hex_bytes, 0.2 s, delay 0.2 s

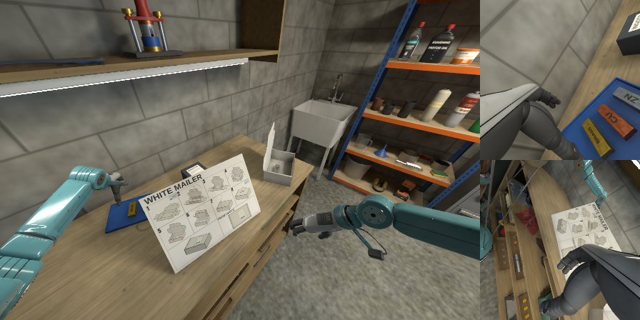R 228 521 276, 4 98 21, -98 1 19, 67, tips 16 6 124, 21 87 125, 4 88 125. L -523 538 472, -9 100 2, 40 5 -92, 96, tips 15 12 123, 21 -103 125, 4 -106 126. Base. Head 11 37. Camera 673, 0 61 80, 100 0 0

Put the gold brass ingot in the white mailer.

8008008008008008004E680080080080080080080080080082B80198B7F47FC800000800800800800800800800800800800800800800800
